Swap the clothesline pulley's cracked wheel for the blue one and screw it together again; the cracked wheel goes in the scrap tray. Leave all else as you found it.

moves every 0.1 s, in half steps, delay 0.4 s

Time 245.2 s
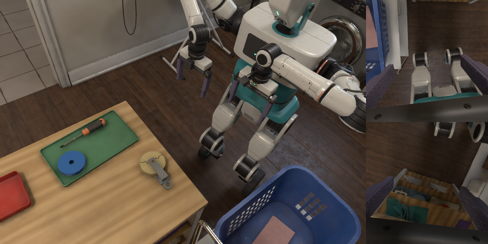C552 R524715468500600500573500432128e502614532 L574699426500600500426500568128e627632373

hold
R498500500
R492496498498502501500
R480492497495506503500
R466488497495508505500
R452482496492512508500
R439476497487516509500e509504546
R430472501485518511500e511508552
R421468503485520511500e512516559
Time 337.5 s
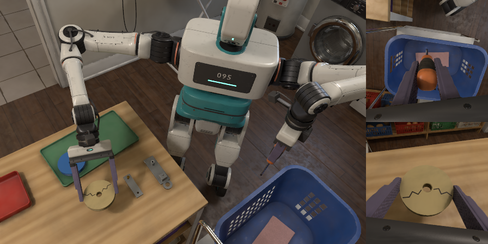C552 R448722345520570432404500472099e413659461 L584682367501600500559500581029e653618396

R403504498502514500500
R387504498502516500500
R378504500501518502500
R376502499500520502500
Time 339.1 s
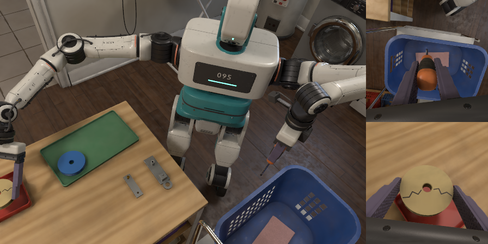C552 R366725343491570429401500513099e414662453 L584682367501600500559500581029e653618396

R500498500
R500502500
R499520504
R498542508500498498500
R500558508
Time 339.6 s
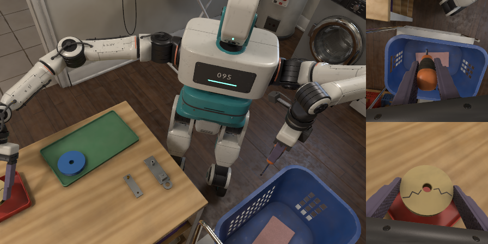C552 R362725343489570429401500516099e415663449 L584682367501600500559500581029e653618396

R500566506
R500558502
R500546502
R500528500
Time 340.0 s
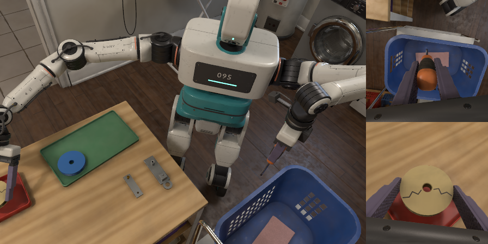C552 R361731344490570429401501515099e415665448 L584682367501600500559500581029e653618396

R500514500
R500506500
hold
hold
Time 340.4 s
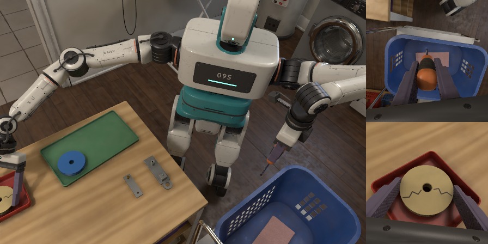C552 R361743345490570429401501515099e416671445 L584682367501600500559500581029e653618396

R500500500500500500511
hold
hold
hold
R500498500
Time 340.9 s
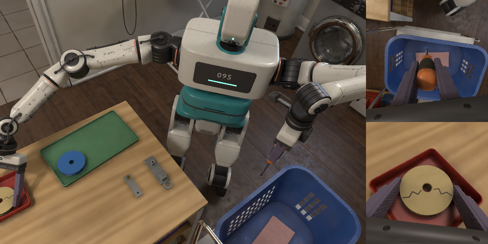C552 R361744345490570429401501515099e416672444 L584682367501600500559500581029e653618396

R500488500
R500476500
R503458503502500499500
R512446511506500500514
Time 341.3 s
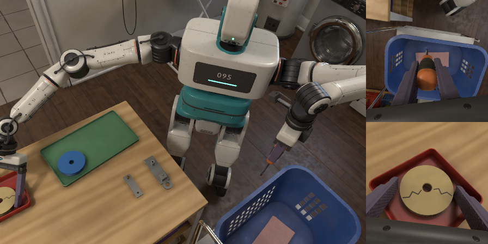C552 R361744345490570429401501515110e416672444 L584682367501600500559500581029e653618396

R542456531519498499500
R569476553532496498500
R583488564538496497500e496462547
R586492567540496496500e498476539
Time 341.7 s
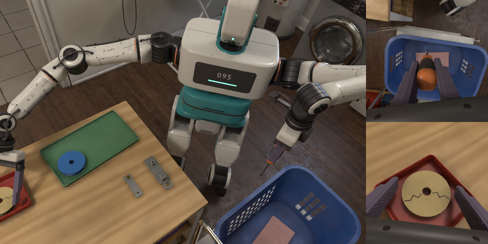C552 R362737345490571430401501515110e415669446 L584682367501600500559500581029e653618396

R587490570541494494500e498492524
R587488570541494494500
R587486572540494496500
R587486572543494494500
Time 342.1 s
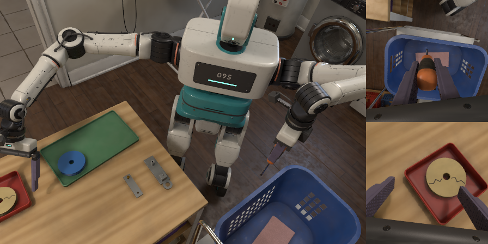C552 R377732357492585448401498513124e413659457 L584682367501600500559500581029e653618396

R586488569541494494500
R579488561537496493500
R558490546528496495500
R538492528518496494500
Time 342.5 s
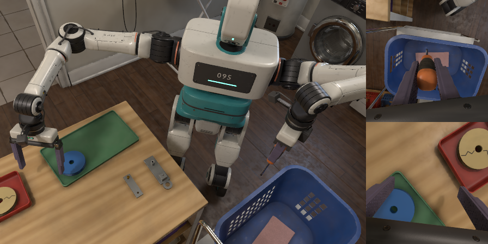C552 R395729372496597474400498508124e413658463 L584682367501600500559500581029e653618396

R521498514511498497500
R507500506
hold
hold
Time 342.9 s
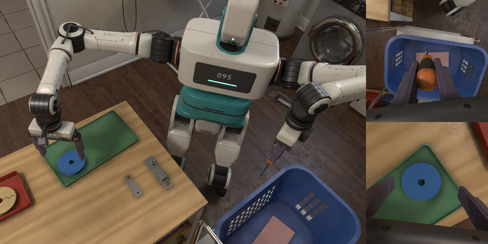C552 R410726384499600497400499505124e413656461 L584682367501600500559500581029e653618396

R500520500500500498496
R501542502
R501562502
R501570502499500498500e500506498
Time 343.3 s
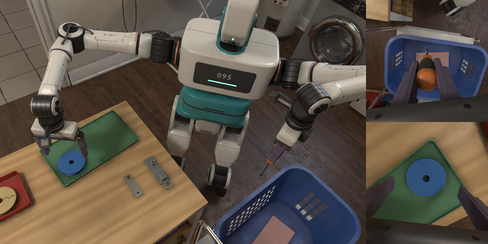C552 R411726385499600500400499505124e414656460 L584682367501600500559500581029e653618396

R501560502
R500542500
R500526498
R500516500
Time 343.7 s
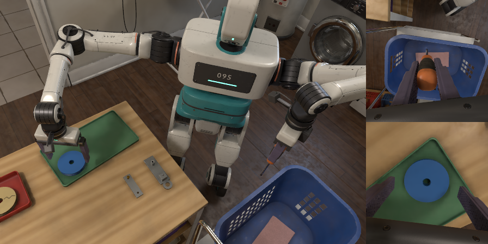C552 R412736385500600501400500505120e413657459 L584682367501600500559500581029e653618396

hold
hold
hold
R500500498500500500460
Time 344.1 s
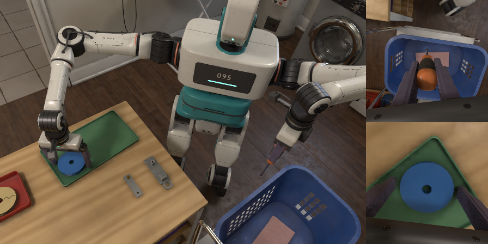C552 R412745385501600500400501505120e414658458 L584682367501600500559500581029e653618396

R500500500500500500460
R500500500500500500460
R500500500500500500460
R500500500500500500460
R500500500500500500490
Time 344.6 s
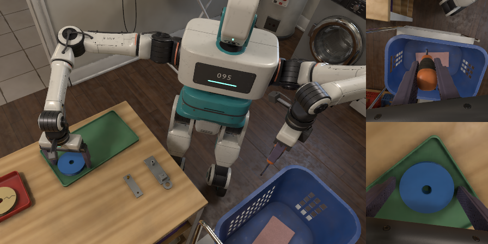C552 R412745385501600500400501505120e414658458 L584682367501600500559500581029e653618396

R500500500500500500490
R500500500500500500490
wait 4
R500488500
R500474500
R502452500
R509436498
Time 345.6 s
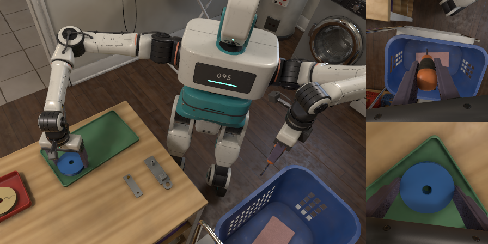C552 R412745385501600500400501505099e414658458 L584682367501600500559500581029e653618396

R536444487500496500500
R570464475502494500500
R600480466502492500500
R615488461500490500500
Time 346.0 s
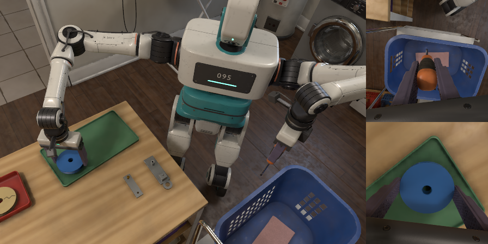C552 R412740385501600500400501505099e413658459 L584682367501600500559500581029e653618396

R620492460500490500500
R620494460498490500500e520474429
R615494461499490498500e528470424
R608494466500490498500
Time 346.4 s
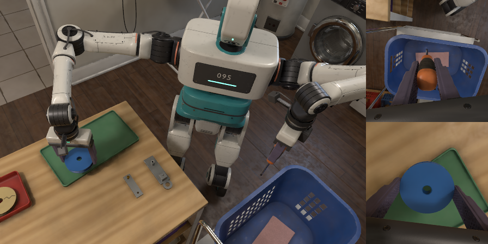C552 R426731381500600500400500501099e414655454 L584682367501600500559500581029e653618396

R581496473
R550498484499496498500
R523496491
hold
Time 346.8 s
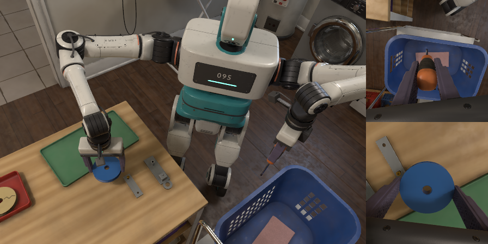C552 R452729372500600500400500493099e419649438 L584682367501600500559500581029e653618396

R500500500500500500500
hold
hold
hold
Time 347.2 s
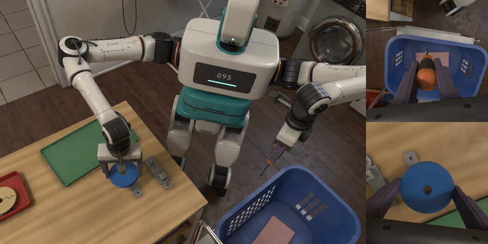C552 R464729368501600500401501489099e423647429 L584682367501600500559500581029e653618396

B500500495
B499500483
B498500466
R498498501 B497500451
L496498501 B496500441
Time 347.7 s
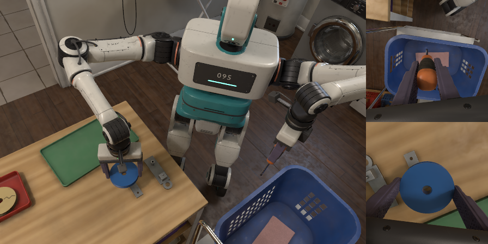C552 R464729368501600500401501490099e423647429 L584682367501600500559500581029e653618396

R498500501 B496500437
B496500439
B496500446
B497500458
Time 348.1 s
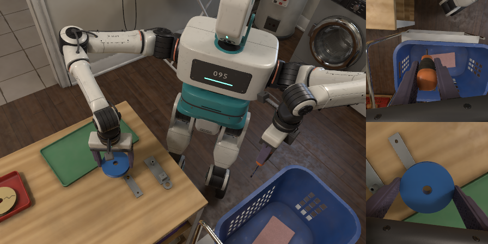C552 R454729380501600500400501501099e421647443 L573682365501600500568500574029e646618387

L502500499 B498501474
R502498499 B498501490
R503498497 L504500499 B489500494
B473500488
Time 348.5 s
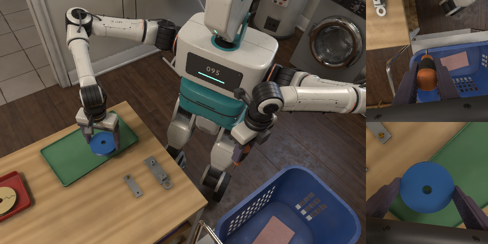C552 R440729401501600500402501519099e419647469 L555682365501600500580500560029e630618373

B458500480
L502496507 B450501476
B450501476
R500500500 B457501480
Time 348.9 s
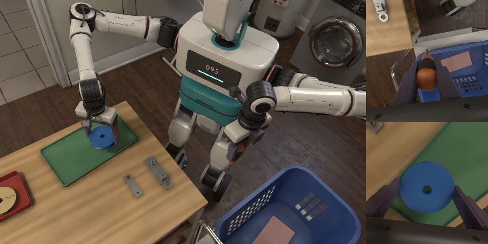C552 R440729407501600501403501523099e421647478 L553682367501600500582499557029e627618371

R500500498 B471500486
B487500493
hold
hold
